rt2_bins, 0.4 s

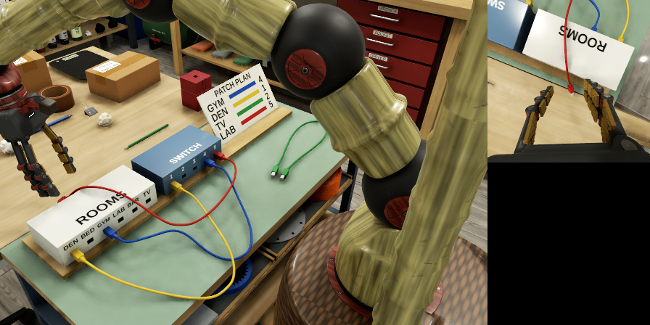R 694 175 98, -23 -10 -97, -40 92 0, 68. Base. Camera -49 496 670, 48 -64 -60, -79 -61 0

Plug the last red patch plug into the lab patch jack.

0 129 130 127 128 128 129 123 128 128 128
